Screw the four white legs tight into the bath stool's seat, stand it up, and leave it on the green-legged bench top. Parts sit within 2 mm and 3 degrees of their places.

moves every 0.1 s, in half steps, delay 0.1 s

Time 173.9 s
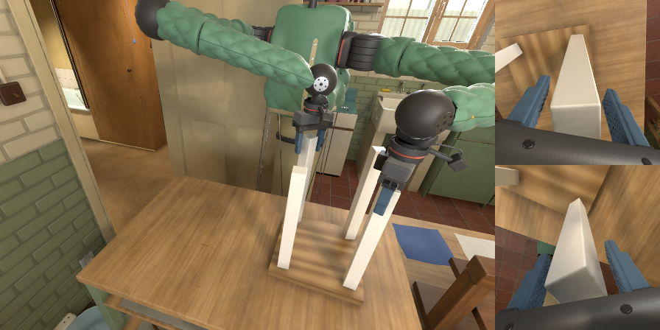C532 R551593420500600501408500460060e435505458 L581593356500600500442500419060e697532407

R498496504498388500500e502518496 L500496504500388500500
R500498504500386500500 L500498504500386500500
R500496504500388500500e505516493 L500496504500388498500e487502491
R500498504500386500500 L498496504500386500500
R498496502500386500500 L498496502500386500500
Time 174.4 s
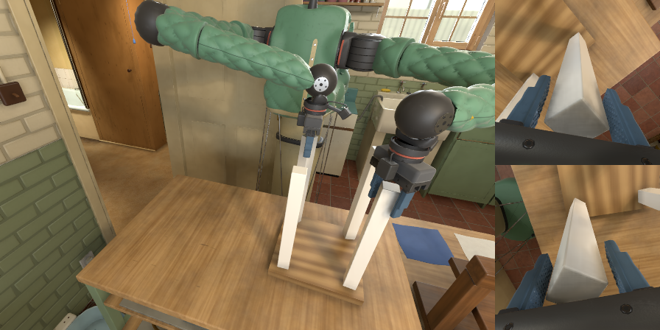C532 R551593420500600501484501401060e434508458 L581593356500600500538500407060e698532407

R496498504500388500500 L498498504500388500500e487506491
R498498502500388500500e504516496 L498496504500388500500
R498498504500386500500 L498496504500386500500
R500496504500386500500 L498496504500386500500
R500498504500388500500e502518496 L498496504500388500500e489504493
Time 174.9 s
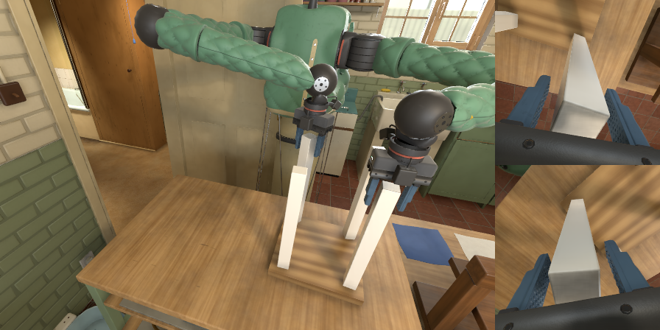C532 R551593420499600500576501435060e434510458 L581593356500600500599500484060e697532407

R498498502500388500500 L498496502500388500500
R498498502500386500500 L498496502500386500500
R498498504500396500500e502514496 L498498504500396500500e491504491
R498496504500406500460 L498496504500406500460
R498496504500436500460 L498496504500436500460
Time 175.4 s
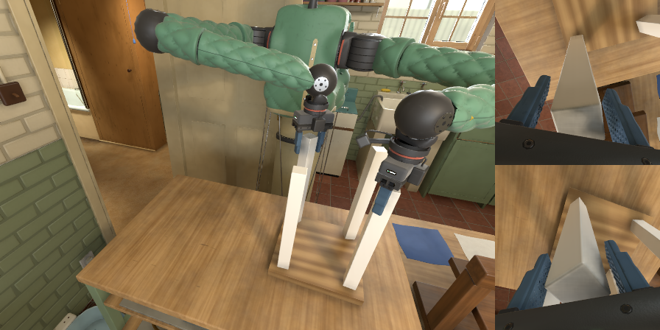C532 R551593420500600500596500529060e433513458 L581593356500600500567500574060e697533407

R500498504500466500460 L498496504500466500460
R500498504500490500463 L500496504500490500463
R498498502500502500500 L500496502500502500500
R498498502500526500500 L498496502500526500500
R498498504500562500500e510498495 L498496504498562500500
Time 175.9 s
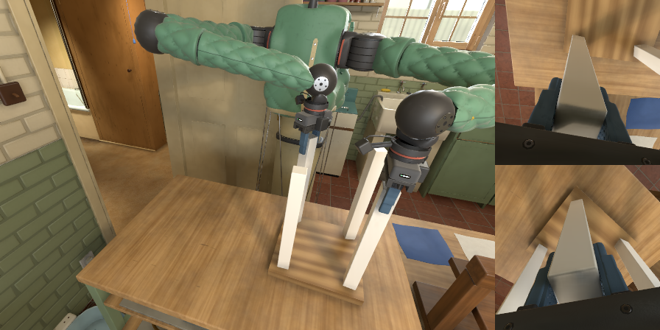C532 R551593420500600500583500556036e433514458 L582593356500600501542500591036e697533407

R498498504500590500500 L498496504498590500500e489502493
R498498504500604500500 L498496502500604500500
R498498502500610502500 L498496502500610500500e487500491
R498498502500614502500 L498496502498614500500
R498498504500612500500 L498496504498612500500
